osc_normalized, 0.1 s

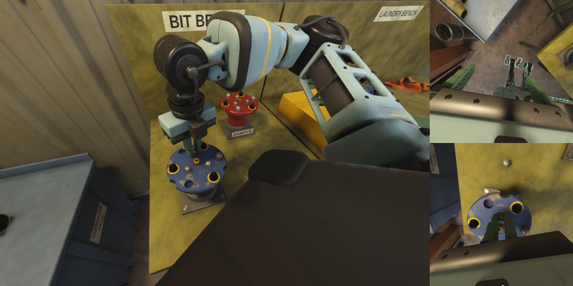R 403 -203 155, 1 0 -100, -14 -99 0, 13. L 314 296 384, 0 0 -100, 0 -100 0, 110. Base. Head -47 46. Camera 191 -59 438, 48 -51 -72, -73 -68 0

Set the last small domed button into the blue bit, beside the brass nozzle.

[0.004, -0.004, -0.037, 0.000, 0.000, 0.000, 1.00, 0.000, 0.000, 0.000, 0.000, 0.000, 0.000, -1.00, 0.000, 0.000, 0.000, 0.000, 0.000]
